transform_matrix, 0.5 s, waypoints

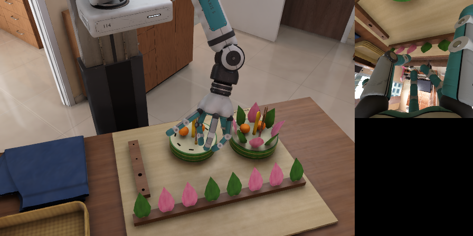R 693 58 181, 36 -45 -82, 93 12 34, 31, tips 0 -24 147, 112 -36 130, 14 19 147, -14 19 147, -112 -36 130. Base. Camera 1191 -288 818, -67 34 -67, 46 89 -1
matrix: 0.052 0.933 0.355 0.693 0.884 0.122 -0.451 0.058 -0.465 0.338 -0.818 0.181; gripper: 0.031; thumb: 0.000 -0.024 0.147; index: 0.112 -0.036 0.130; middle: 0.014 0.019 0.147; ring: -0.014 0.019 0.147; little: -0.112 -0.036 0.130
base: 0.000 0.000 0.000

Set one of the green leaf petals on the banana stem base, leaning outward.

matrix: 0.341 0.889 0.306 0.745 0.863 -0.167 -0.476 0.046 -0.372 0.426 -0.825 0.121; thumb: 0.000 -0.024 0.146; index: 0.114 -0.037 0.128; ring: -0.014 0.020 0.147; little: -0.114 -0.037 0.128
